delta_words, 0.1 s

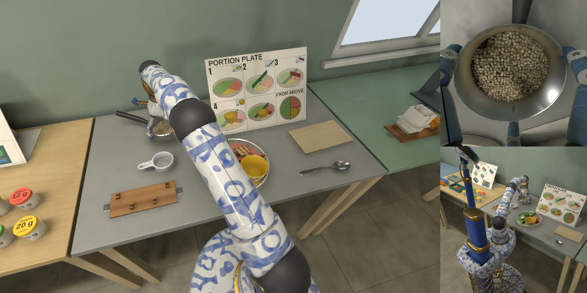R -229 588 622, -6 99 10, 58 -5 81, 132, tips 0 -78 147, 62 36 147, -62 35 147. Base. Head -15 49. Camera 632, 0 76 65, 100 0 0

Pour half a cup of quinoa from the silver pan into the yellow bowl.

R right 3 up 27 near 4 cw 2 close 15t500516504i475485503m525485503
